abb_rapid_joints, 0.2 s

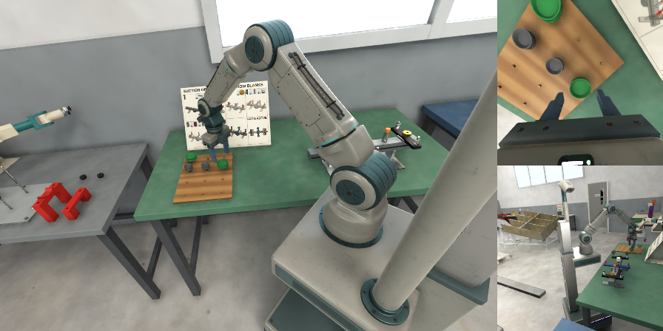R joints 4 41 3 93 -3 46 -2, 616 -22 882, 0 0 -100, 4 -100 0, 63. Torso joints 512. Base. Camera -33 451 1451, 56 -54 -63, -74 -66 -9
MoveAbsJ [4.3,41.4,3.1,92.9,-3.1,45.8,-2.1], vmax, fine, tool0;
g_MoveTo 62.8;
Set_torso [511.7];
Set_base [0.0,0.0,0.0];

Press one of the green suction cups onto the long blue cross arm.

MoveAbsJ [4.3,41.6,3.1,93.0,-3.2,45.4,-2.1], vmax, fine, tool0;
Set_base [0.0,-0.2,0.0];
